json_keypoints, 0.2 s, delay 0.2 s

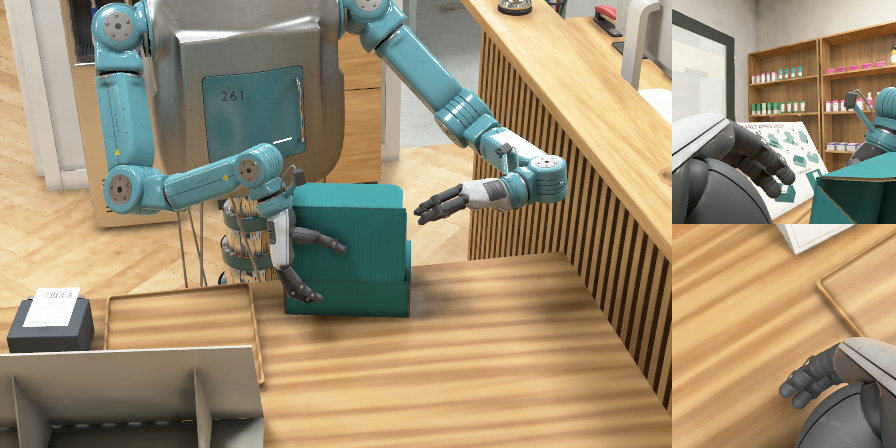R 503 42 914, 21 78 -59, 47 -61 -64, 80, tips 14 0 125, 21 94 126, 4 95 126. L 503 231 999, -32 -78 -54, -61 60 -52, 51, tips 15 -14 124, 22 -80 126, 4 -79 126. Base. Camera 1937 -327 1913, -83 22 -52, 27 96 -1
{"right": {"points": [478.5, -51.7, 984.7, 480.1, 72.4, 946.3, 526.8, 11.8, 882.0], "thumb": [14.5, -0.4, 124.9], "index": [20.8, 94.2, 125.8], "middle": [4.0, 94.7, 125.6]}, "left": {"points": [540.5, 324.9, 1063.3, 481.0, 252.3, 980.6, 524.1, 209.8, 1017.1], "thumb": [15.0, -13.9, 124.4], "index": [21.6, -79.8, 125.9], "middle": [3.9, -79.4, 125.6]}, "base": [0.0, 0.0, 0.000]}

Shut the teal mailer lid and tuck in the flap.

{"right": {"points": [478.1, -51.4, 984.6, 480.1, 72.7, 946.1, 526.7, 12.1, 882.2], "thumb": [14.9, -0.2, 125.0], "index": [20.7, 94.0, 125.9], "middle": [4.0, 94.8, 125.5]}, "left": {"points": [528.5, 288.9, 1041.5, 469.6, 216.6, 958.2, 512.8, 174.1, 994.4], "thumb": [14.8, -14.5, 124.5], "index": [21.5, -79.9, 125.9], "middle": [4.0, -78.9, 125.6]}, "base": [0.0, 0.1, 0.000]}
